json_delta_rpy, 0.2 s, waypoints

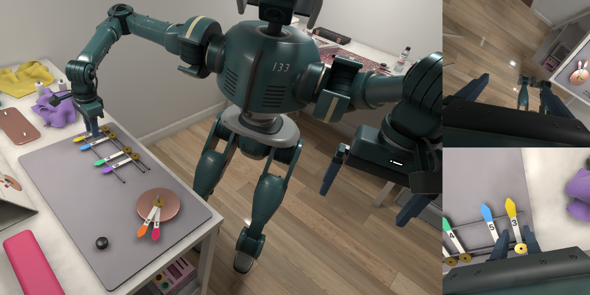R 295 -460 31, 0 0 -100, -33 -94 0, 30. L 454 305 322, 0 0 -100, 0 -100 0, 110. Base. Camera 840 193 664, -72 -26 -65, -43 90 12

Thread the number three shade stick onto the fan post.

{"right": {"position": {"x": -0.2, "y": 0.0, "z": -5.6}, "rotation": {"roll": 0.0, "pitch": -0.1, "yaw": 0.0}}, "left": {"position": {"x": -0.1, "y": 0.1, "z": 0.0}}}
